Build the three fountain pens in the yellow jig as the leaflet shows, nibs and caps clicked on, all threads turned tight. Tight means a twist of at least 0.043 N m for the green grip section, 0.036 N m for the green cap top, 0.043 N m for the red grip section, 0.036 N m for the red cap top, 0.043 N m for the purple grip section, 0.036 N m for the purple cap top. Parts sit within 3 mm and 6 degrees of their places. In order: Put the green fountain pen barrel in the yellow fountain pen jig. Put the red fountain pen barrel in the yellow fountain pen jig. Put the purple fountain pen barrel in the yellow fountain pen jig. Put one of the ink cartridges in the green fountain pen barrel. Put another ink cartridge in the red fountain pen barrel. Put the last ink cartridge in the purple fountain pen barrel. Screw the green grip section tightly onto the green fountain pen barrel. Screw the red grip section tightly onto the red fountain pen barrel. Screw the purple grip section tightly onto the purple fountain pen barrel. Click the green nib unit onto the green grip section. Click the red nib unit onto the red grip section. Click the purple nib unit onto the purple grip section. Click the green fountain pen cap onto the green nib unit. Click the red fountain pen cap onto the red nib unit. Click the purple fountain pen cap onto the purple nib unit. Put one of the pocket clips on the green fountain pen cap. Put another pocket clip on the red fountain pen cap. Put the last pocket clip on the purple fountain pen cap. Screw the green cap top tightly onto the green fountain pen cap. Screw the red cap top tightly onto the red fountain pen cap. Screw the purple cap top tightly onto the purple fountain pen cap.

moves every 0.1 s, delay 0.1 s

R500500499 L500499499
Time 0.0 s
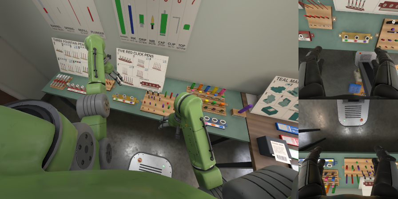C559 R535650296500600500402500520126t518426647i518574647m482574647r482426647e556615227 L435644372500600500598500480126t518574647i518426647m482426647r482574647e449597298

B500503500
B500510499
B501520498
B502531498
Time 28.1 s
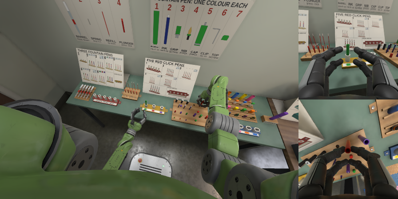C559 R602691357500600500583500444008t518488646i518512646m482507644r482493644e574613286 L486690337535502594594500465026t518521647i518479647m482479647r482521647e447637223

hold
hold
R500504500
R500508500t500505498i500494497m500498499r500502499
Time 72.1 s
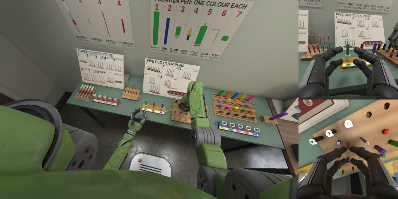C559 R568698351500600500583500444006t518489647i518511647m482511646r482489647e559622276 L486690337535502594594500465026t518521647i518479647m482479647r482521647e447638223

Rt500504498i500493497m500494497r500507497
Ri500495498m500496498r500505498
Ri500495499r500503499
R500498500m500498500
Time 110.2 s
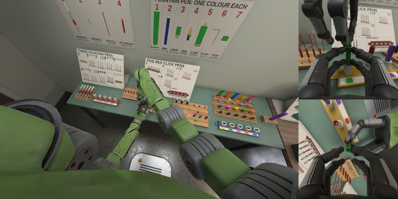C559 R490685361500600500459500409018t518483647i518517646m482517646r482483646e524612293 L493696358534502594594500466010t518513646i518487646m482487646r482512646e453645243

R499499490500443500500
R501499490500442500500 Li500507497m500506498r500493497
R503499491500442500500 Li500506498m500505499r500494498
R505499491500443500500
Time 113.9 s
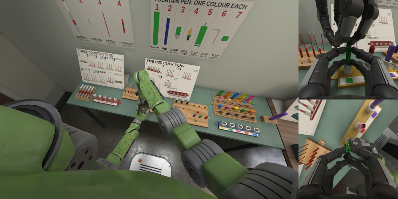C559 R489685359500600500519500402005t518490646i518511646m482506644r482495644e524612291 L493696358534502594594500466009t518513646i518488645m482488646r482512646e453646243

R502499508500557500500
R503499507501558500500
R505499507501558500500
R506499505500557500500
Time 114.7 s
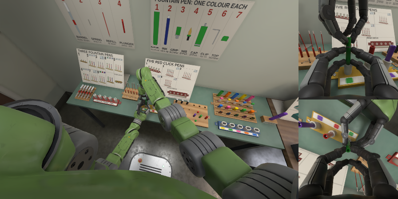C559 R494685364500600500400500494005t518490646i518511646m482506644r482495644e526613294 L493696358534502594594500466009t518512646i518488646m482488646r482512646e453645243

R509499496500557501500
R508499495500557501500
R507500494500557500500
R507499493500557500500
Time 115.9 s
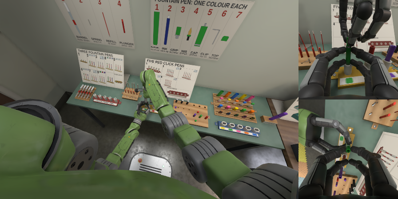C559 R498685360500600500481500598011t518487647i518514646m482509644r482492644e529620289 L493696358534502594594500466009t518513646i518488645m482488646r482512646e453646243

R497498507500445500500t500496500i500505500m500506502r500493502 Lt500497499i500505498m500505498r500494498
R496499506500443500500i500502500m500506502r500493502
R494499505500442500500m500505501r500495501
R493499504500443500500r500496501 Lt500496499i500506498m500506498r500492497
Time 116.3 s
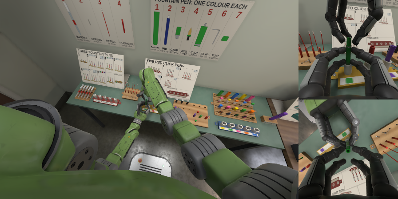C559 R496685363500600500415500552018t518483647i518518646m482515646r482485646e527615293 L493696358534502594594500466009t518513646i518488645m482488646r482512646e453645243

R492499502500443500500 Lt500495498i500507497m500507497
R491499499500443500500 Lt500496499i500506498m500506498
R491499498500443500500 Lt500497499i500505498m500505498r500493498
R492499496500442500500 Lt500496499i500506498m500506498r500492497
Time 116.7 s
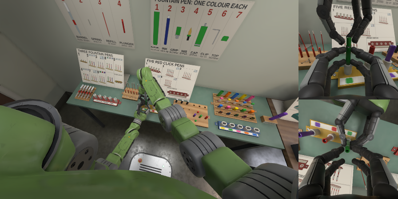C559 R492685364500600500404500471018t518483647i518517646m482517646r482483647e525612294 L493696358534502594594500466009t518513646i518488645m482488646r482512646e453645243

R494499495500442501500 Lt500495498i500507497m500507497
R495499493500443500500e498497496 Lt500497499i500504499m500505499r500494498
R496500491500443500500e499498495 Le501501500
R497499491500443500500e500501494
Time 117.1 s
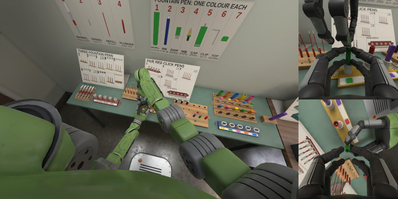C559 R490685361500600500459500409018t518483647i518517646m482517646r482483647e524611293 L493697358534502594594500466009t518513646i518487646m482487646r482512646e453646243

R499500489500443500500e501503492 Li500505498m500505498e500503500
R501498491500442500500 Li500506497m500506497r500493497
R503500490500443500500 Li500505498m500505498r500494498
R505500491500443500500
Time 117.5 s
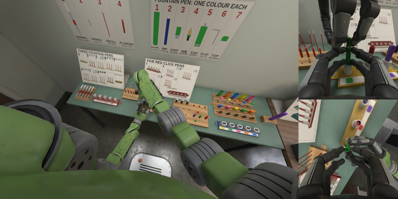C559 R490685358500600500541500409018t518483647i518517646m482517646r482483647e525612289 L493697358534502594594500466009t518513646i518488645m482488646r482512646e453646243

R506500492500443500500
R507499494500442500500 Lt500496498i500506498m500506498r500493497
R509499495500443500500 Lt500497499i500505499m500505499r500494498
R510500496500442500500 Lm500505498
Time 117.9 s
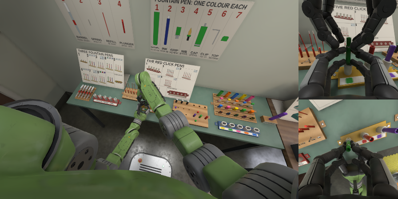C559 R493685355500600500596500471018t518483647i518517646m482517646r482483647e527613286 L493697358534502594594500466009t518513646i518488646m482487646r482512646e453646243

R510499498500443500500 Li500505498
R509499500500443500500 Lt500496498i500506497m500506497r500493497
R508500503500443500500 Lt500497499i500505498m500505498r500494498
R508500504500446500500
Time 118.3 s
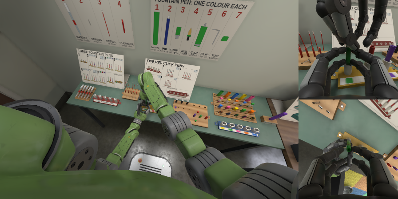C559 R496685355500600500590500543018t518483647i518517646m482517646r482483647e529612286 L493697358534502594594500466009t518513646i518488646m482488646r482512646e453646243

R505498503500464500500
R502499500500485500500
Lt500496498i500506498m500506498r500492497
Lt500495498i500507497m500507497r500491497
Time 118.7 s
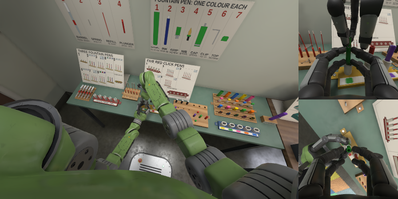C559 R497685356500600500564500577018t518483647i518517646m482517646r482483647e529610287 L493697358534502594594500466009t518513646i518488646m482488646r482512646e453646243

R501499499500500500500 Lt500497499i500504498m500505499r500494498
Li500505498
hold
Rt500503500i500498500m500498500r500503500 Lt500496498i500506498m500507497r500493497
R501499500t500505500i500496500m500496500r500505500 Lt500495498i500507497m500508497r500492497
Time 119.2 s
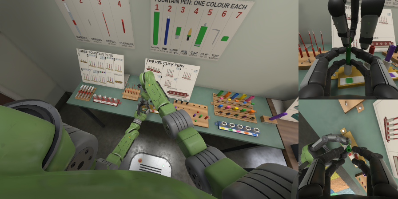C559 R497685357500600500564500577018t518483647i518517646m482517646r482483647e529610287 L493697358534502594594500466009t518513646i518488646m482487646r482512646e453646243

R501499501t500505500i500496500r500505500 Li500508497r500491497
Rt500504500i500496500m500496500r500505500 Lt500497499i500505498m500505498r500494498
Rt500501500i500498500m500499500r500501500
Rt500504498i500496498m500496498r500505498
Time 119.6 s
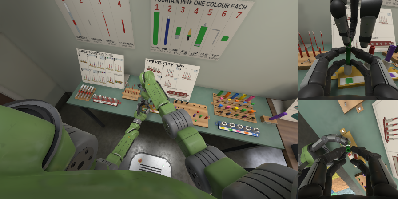C559 R498685357500600500564500577009t518488647i518513646m482513646r482488647e529610288 L493697358534502594594500466009t518513646i518488645m482488646r482512646e453646243

R501500499500504500500t500507496i500490495m500491496r500510495 Lt500496498i500506498m500506497r500492497
R498500497500524500500t500510496i500487494m500488495r500513494 Lt500497499i500504499m500505498r500494498
R495499495500545500500e497503497
R493499495500555499500m500492497e496502498 Li500505498
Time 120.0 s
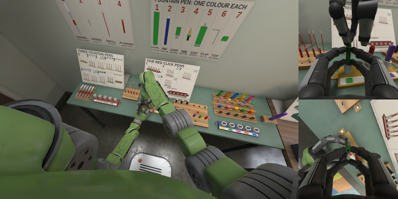C559 R497685357500600500574500567006t518489646i518511645m482507644r482495644e529610287 L493697358534502594594500466009t518513646i518488646m482488646r482512646e453646243

R492499496500557500500i500488495 Lt500496498i500506498m500506498r500493497
R491499498500558500500 Lt500495498i500507497m500507497r500491497
R492499500500557500500 Lm500508497
R492499502500557500500 Li500507497
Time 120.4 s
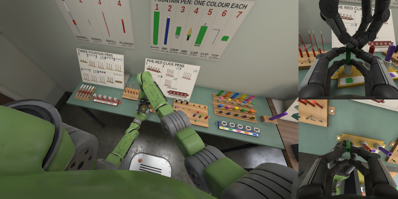C559 R493685355500600499598500480006t518490646i518511645m482507644r482495644e527612287 L493696358534502594594500466009t518513646i518488646m482488646r482512646e453646243

R493499504500557500500 Li500506498m500507498r500492497
R494499505500558500500 Lt500495498i500507497m500508497r500491496
R496499506501558500500
R498499507501557500500
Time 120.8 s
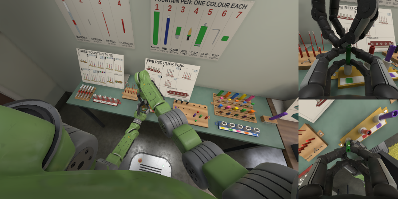C559 R490685357500600499559499419006t518490646i518511645m482507644r482495644e525612289 L493696358534502594594500466008t518512646i518488645m482488646r482512646e453646242

R499499508500558500500
R501499508500558500500
R503499507500557500500
R505499506500557500500
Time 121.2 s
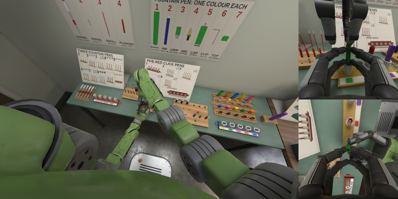C559 R490685361500600500467500405006t518490646i518511645m482507644r482495644e524611293 L493696358534502594594500466008t518512646i518488645m482488646r482512646e453646242

R506499505500558500500
R507499504500558500500
R508499503501557500500
R509499501501558500500
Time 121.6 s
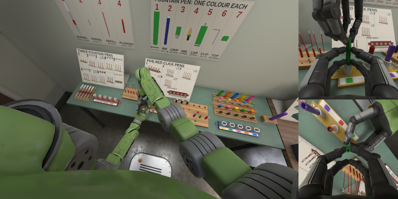C559 R492685364500600500408500462006t518490646i518511645m482507644r482495644e525612295 L493696358534502594594500466008t518512646i518488645m482488646r482512646e453646242

R510500498500558500500
R510500496500558500500t501510496i500488496
R508499495500557500500
R507499494500557500500
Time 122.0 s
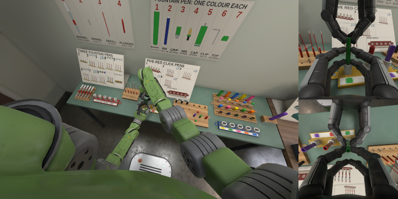C559 R496685364500600500411500545006t518490646i518512646m482507644r482495644e527615293 L493696358534502594594500466008t518512646i518488645m482488646r482512646e453646242

R506500492500557500500
R505500491500558500500
R503500491500554500500t500507497i500490496m500494498r500506498
R502500494500534500500t500502499i500497499m500498499r500502499
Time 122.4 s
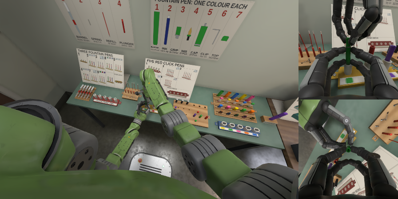C559 R498685361500600500465500594005t519490646i518512646m482507644r482495644e529619290 L493696358534502594594500466008t518512645i518488645m482488646r482512646e453646242

R501500496500514500500t500499500i500501500m500501500r500499500
Rt500499500i500501500m500501500 Lt500497499i500507498m500506498r500493498
R500499500500497500500t500498500i500501500m500502500r500498500 Lt500498499i500505498m500505498r500495498
R500499503500478500500t500497500i500502500m500502500r500498500 Lr500494498
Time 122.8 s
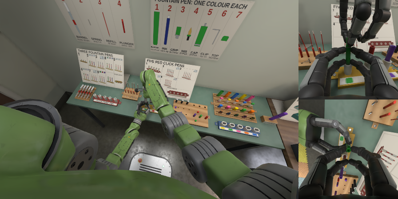C559 R498685360500600500495500600009t519489646i518514646m482508644r482493644e529620289 L493696358534502594594500466009t518512646i518488645m482488646r482512646e453646242

R499499506500458500500t500495500i500504500m500505500r500495500 Lt500496499i500506498m500506498r500493498
R497499506500449500500m500506501r500493501 Lt500497499i500504499m500505498r500494498
R496499506500447500500t500497500i500502500m500506502r500493502 Li500505499
R495499505500446501500r500495502 Lt500496498i500506497m500506497r500493497
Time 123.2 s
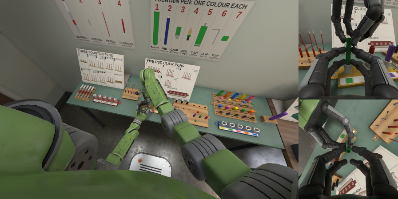C559 R498685362500600500448500585017t519484647i518517646m482512644r482489644e528618291 L493696358534502594594500466009t518512646i518488646m482488646r482512646e453646242

R494499504500446501500m500503501r500497501 Li500507497m500508497r500492497
R493499502501447500500r500498501 Li500506498m500506498
R492499500501447500500 Lt500497499i500504499m500504499r500494498
R492499499500447500500 Li500505498m500506498r500493498
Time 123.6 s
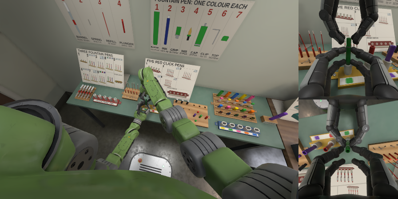C559 R495685364500600500403500522019t519483646i518517646m482517646r482484646e527614294 L493696358534502594594500466009t518512646i518488645m482488646r482512646e453646242

R493499498500447500500 Lt500496498i500507497m500507497r500492497
R494499496500447500500 Lt500497499i500506498m500506498r500493498
R494499494500447500500 Li500504499m500505498r500494498
R495499493500447500500e497497497 Li500505498m500506498r500493497
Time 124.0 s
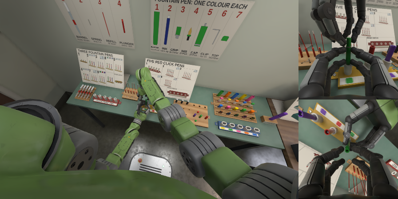C559 R491685363500600500421500439019t519483646i518517646m482517646r482483647e524612294 L493696358534502594594500466009t518513646i518488645m482488646r482512646e453646242

R496499492500446500500e499497496 Lt500496499i500506498r500492497e501498503
R497499491500447500500e500499494 Lt500495498i500508497m500508497r500491496e501500502
R499500490500447500500 Lt500497499i500504499m500505499r500494498
R501499491500447500500 Li500505498m500506498r500493498
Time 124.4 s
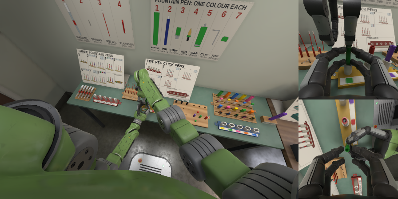C559 R489685360500600500488500401019t519483646i518517646m482517646r482483647e524612291 L493697358534502594594500466008t518512646i518488645m482488646r482512646e453646243

R503499491500447500500 Lt500496498i500506497m500507497r500492497
R504500492500446500500 Lt500495498i500508497m500508497r500491497
R505500493500450500500 Li500507497
R504499495500467500500 Lr500491496
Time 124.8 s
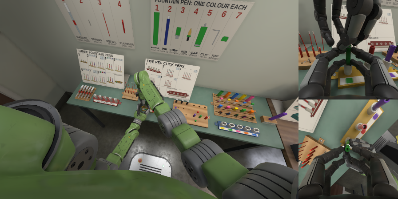C559 R490685357500600500554500416019t519483646i518517646m482517646r482483647e525613289 L493697358534502594594500466008t518512646i518488645m482488646r482512646e453646243

R502499497500486500500
hold
Lt500497499i500504499m500504498r500495498
Lm500505498r500494498
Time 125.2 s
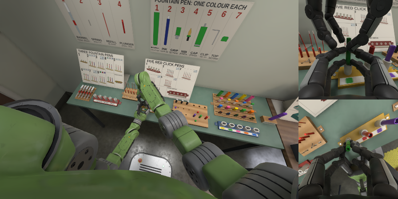C559 R491685356500600500577500436019t519483646i518517646m482517646r482483647e526614288 L493697358534502594594500466008t518512646i518488645m482488646r482512646e453646243

Li500505498m500506497r500493497
Rt500503500i500498500m500498500r500503500 Lt500495498i500508497m500508497r500491497
R502500500t500505500i500495500m500496500r500505500
R502500501t500505500r500505500 Lt500497499i500504499m500504499r500494498
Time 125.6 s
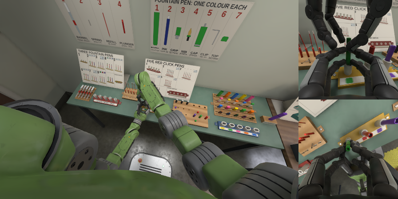C559 R491685356500600500577500436014t519485647i518516646m482515646r482485647e526614288 L493697358534502594594500466008t518512646i518488645m482488645r482512646e453646243

Rt500505500i500495500m500496500r500505500 Li500505498m500505498r500493497
Rt500505500i500495500m500496500r500505500 Lr500494498
R501499499t499500500i500499500m500496501r500505500 Lt500496499m500506498r500493498
Rt500499500m500496501r500506500 Lt500495498i500506498m500507498r500492497
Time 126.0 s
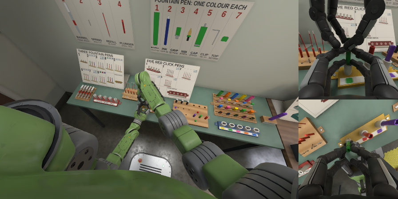C559 R491685357500600500577500436008t519489647i518513647m482511646r482490647e526614288 L493697358534502594594500466009t518513646i518488645m482488646r482512646e453646243

Ri500500499m500495500 Li500507497m500508497r500491496
Rt500502499i500498499r500501499
Rt500515494i500479491m500481490r500518490
Rt500527485i500463477m500465476r500535475 Lr500491497
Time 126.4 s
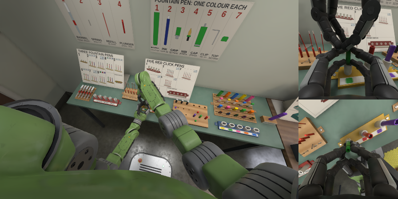C559 R491686357500600500577500436006t518489647i518511646m482506646r482495646e526614288 L493697358534502594594500466008t518512646i518488645m482488646r482512646e453646243

Rt500534477i500454464m500457463r500544462
hold
Rr500542464
hold
hold
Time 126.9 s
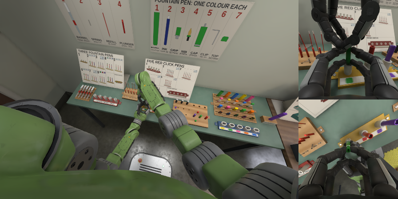C559 R491686357500600500577500436003t518491646i518510646m482505645r482496645e526614288 L493697358534502594594500466008t518512646i518488645m482488646r482512646e453646243

R499499501500520500500
R497499504500541501500
R497499506500550501500
R498499507500551500500
